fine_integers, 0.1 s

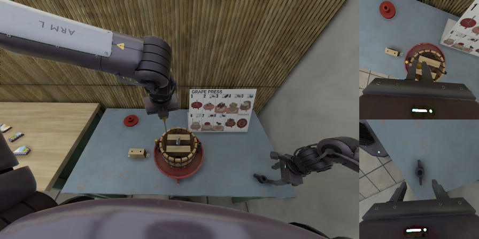R 324 -432 121, 0 0 -100, 96 -29 0, 66. L 449 107 348, 25 9 -97, 32 -95 0, 14. Base. Camera 130 6 733, 62 7 -78, 10 -99 0
32435,-43199,12097,-25174,-18763,-38,6593,44876,10731,34849,-30287,-4965,-4013,1363,0,0,0

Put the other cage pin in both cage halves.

32417,-43210,12092,-25179,-18763,-44,6593,44710,5651,35076,-30588,-3519,-4052,46,-4,-3,-1
